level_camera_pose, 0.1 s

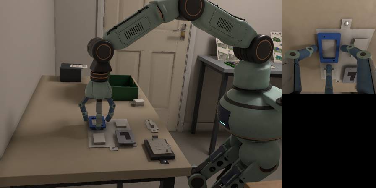R -122 411 900, -1 100 0, 95 1 -31, 71, tips 0 -44 146, 38 22 147, -38 22 146. Camera 439, 3 32 95, 100 -8 0
R469603475499600500595501469071t500500500i500500500m500500500

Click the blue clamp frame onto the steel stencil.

R469603475499600500595501469064t500506500i495497500m505497500
